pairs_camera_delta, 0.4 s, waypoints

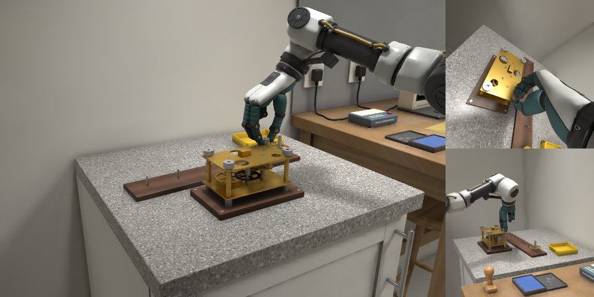R 90 -25 846, 0 94 33, -94 12 -32, 11, tips 14 34 124, 25 62 126, 6 59 125, -10 41 57, -22 41 51. Base. Camera 1227, 0 -95 -32

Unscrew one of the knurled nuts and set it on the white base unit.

position x=+0 y=+0 z=-1 rotation rx=-0.4 ry=-31.1 rz=-10.5 grip=-11 thumb thumb_x=+1 thumb_y=+7 thumb_z=-2 index index_x=-2 index_y=-6 index_z=-2 middle middle_x=+0 middle_y=-4 middle_z=-2 ring ring_x=+0 ring_y=+1 ring_z=-1 little little_x=+0 little_y=+1 little_z=-1 | base forward=+0 left=+0 turn_left=+0.0
